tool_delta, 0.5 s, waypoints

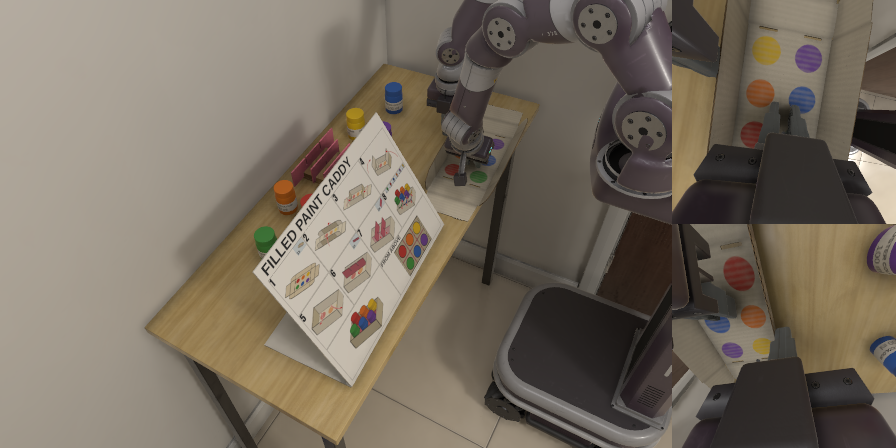R 177 920 1079, 0 100 0, -89 0 45, 0. L 228 950 998, 24 86 45, 87 1 -49, 16. Base. Camera 969, -8 75 65, 99 10 0

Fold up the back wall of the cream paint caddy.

R493473501501500500500 L496503509500499500501 B500500500
